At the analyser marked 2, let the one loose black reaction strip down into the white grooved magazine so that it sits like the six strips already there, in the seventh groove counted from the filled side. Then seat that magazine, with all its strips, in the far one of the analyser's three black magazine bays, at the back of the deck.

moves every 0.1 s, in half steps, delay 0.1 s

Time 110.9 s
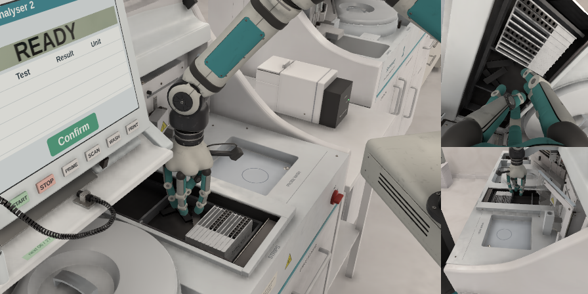C531 R490677488500600500419500441035t500523632i527496655m515522655r486523655l472497655e559541467

Rt500489508i494500486m497495486r502495486l506499485
Rt500485511i495498468m499498468r501496468l503496467
Rt500483511i503496459m504505460r495503459l498494459
Rt500486509i508495468m504508467r496506467l492494471
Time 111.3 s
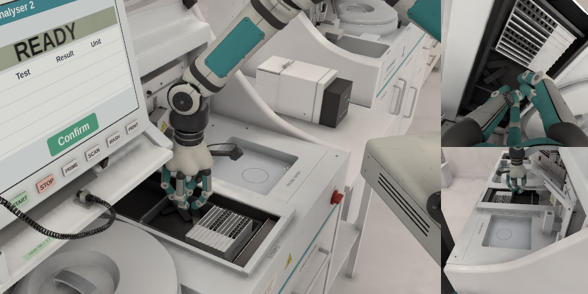C531 R490677488500600500419500441021t500518635i517497641m512514642r489515642l483498640e559541467

Rl492496485
Rt500493504m502503495
Ri502499498m501501498r499502498l497499497
R502498501
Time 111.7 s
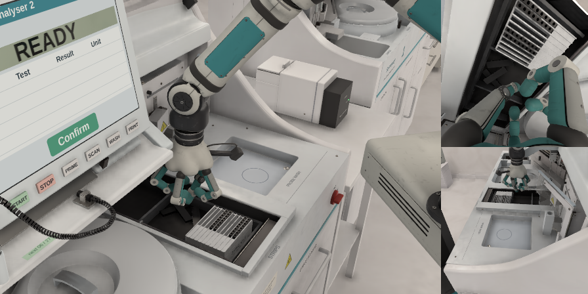C531 R490677488500600500419500441021t500503645i525492609m515521609r485521610l476492610e559541467

R500504513505492498500
R497510527511482493500
R494516536513474492500
R492518542514470490500
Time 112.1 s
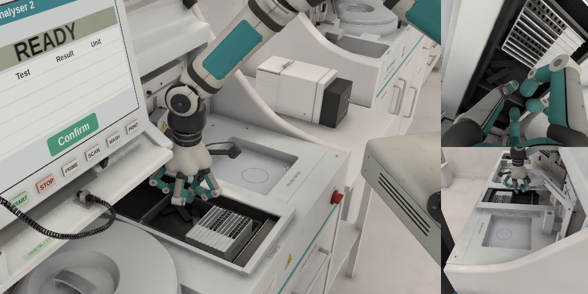C531 R490679491503600504423504436020t500500647i525492608m516522608r484522609l474492608e557543468

R493520544517470489500
R493520544519470490500
R495518538516472491500
R495520532513476492500
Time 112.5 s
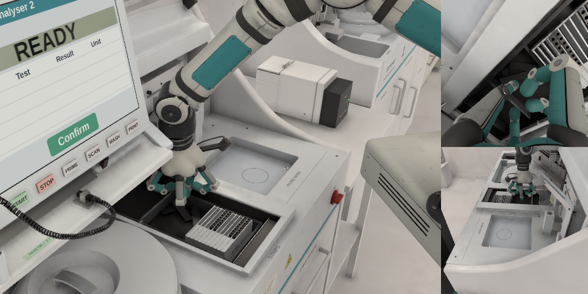C531 R488684502508598517441518421020t500500647i525492608m516522608r484522609l474492608e553551469

R496524522
R500528513504496499500
R502524507
R504520501
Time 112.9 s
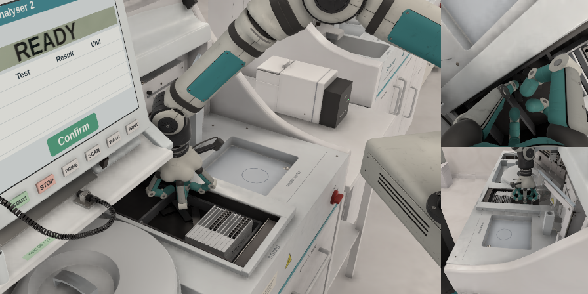C531 R486689507510597524451526417020t500500647i526492608m516522608r484522609l474492608e550557470

R503512499
R503510499
R503506499
R503500499
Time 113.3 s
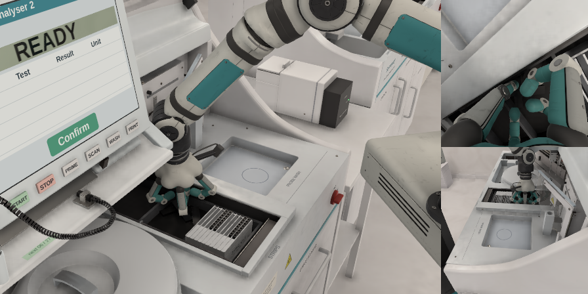C531 R487693508510597524451526417020t500500647i526492608m516522608r484522609l474492608e549560471

hold
hold
R501498492495502502500
R497498484488502504500
R495496483488502504500
